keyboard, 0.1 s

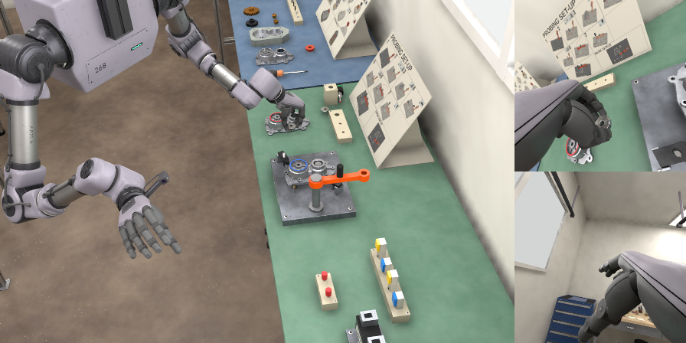R -232 868 781, 59 44 -67, -7 -80 -59, 96, tips 15 -12 123, 26 105 124, 5 106 125, -16 106 122, -40 102 103. L 31 1217 1606, -8 100 1, -85 -7 -52, 21, tips 16 -27 124, 22 -63 126, 5 -63 125, -12 -43 56, -28 -40 51. Base. Camera 1333, -5 66 75, 100 7 0

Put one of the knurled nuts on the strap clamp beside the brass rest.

L> a8 r2 s24 l1 x15
